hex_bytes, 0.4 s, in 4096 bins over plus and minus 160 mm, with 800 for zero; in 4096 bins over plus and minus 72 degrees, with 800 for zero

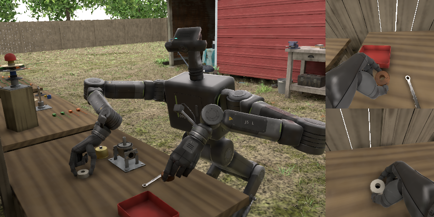R -308 501 946, 5 85 -53, -100 0 -10, 23, tips 15 19 124, 15 71 125, 6 43 68, -10 40 60, -21 39 54. L 0 448 811, -43 88 19, 41 0 91, 24, tips 15 -18 124, 15 -69 125, 7 -45 63, -10 -42 56, -22 -42 51. Base. Camera 1378, -1 28 96, 100 4 0

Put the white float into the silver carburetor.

8A78006E5800800800E9B8008008008008008008008017D580180B7E97EF8177D9800800800800800800E97800800800800800800800800800800800800800800800800800800
